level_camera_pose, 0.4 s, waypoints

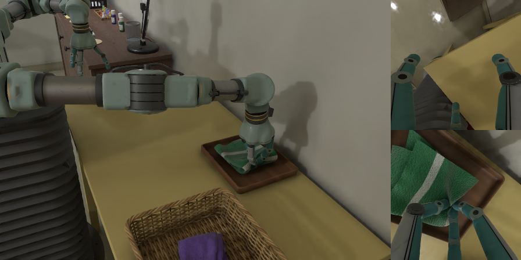R 199 590 776, 15 99 7, 47 -1 -88, 7, tips 0 -23 145, 5 -2 148, -5 -3 147. L -410 521 1251, 0 100 0, 88 0 48, 142, tips 0 83 146, 71 -41 147, -71 -41 147. Base. Camera 634, 2 53 85, 100 -3 0
R550647444515599507547499412007t500500500i500500500m500500500 L398630563500600500588500548142t500500500i500500500m500500500 B500500500

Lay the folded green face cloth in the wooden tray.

R550649442516598507547499412020t500508497i477493486m520493487 Lt500500501
